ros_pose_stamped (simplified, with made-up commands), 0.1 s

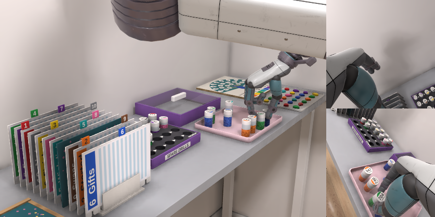R 645 -354 856, 0 0 -100, 85 53 0, 11, tips 21 34 153, 24 78 155, 9 54 93. L 831 66 1325, 0 0 -100, -100 0 0, 119, tips 22 14 152, 30 -130 154, 6 -130 154. Camera 145 890 1325, 54 -78 -33, -82 -57 0
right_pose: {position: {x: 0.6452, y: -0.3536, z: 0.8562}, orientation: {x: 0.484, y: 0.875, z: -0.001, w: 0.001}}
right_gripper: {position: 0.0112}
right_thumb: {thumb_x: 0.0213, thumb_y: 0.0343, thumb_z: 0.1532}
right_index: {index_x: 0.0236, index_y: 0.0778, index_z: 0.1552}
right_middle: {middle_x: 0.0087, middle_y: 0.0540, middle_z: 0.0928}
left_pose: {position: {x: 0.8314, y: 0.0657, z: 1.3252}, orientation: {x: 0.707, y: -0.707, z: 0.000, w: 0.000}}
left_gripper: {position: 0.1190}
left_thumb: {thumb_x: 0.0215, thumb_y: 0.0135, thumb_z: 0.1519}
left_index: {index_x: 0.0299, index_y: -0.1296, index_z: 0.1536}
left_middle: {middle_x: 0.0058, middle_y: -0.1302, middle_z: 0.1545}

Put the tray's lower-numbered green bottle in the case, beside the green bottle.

right_gripper: {position: 0.0000}
right_thumb: {thumb_x: 0.0223, thumb_y: 0.0494, thumb_z: 0.1492}
right_index: {index_x: 0.0256, index_y: 0.0628, index_z: 0.1503}
right_middle: {middle_x: 0.0087, middle_y: 0.0530, middle_z: 0.0888}
left_pose: {position: {x: 0.8312, y: 0.0658, z: 1.3252}, orientation: {x: 0.707, y: -0.707, z: 0.000, w: 0.000}}
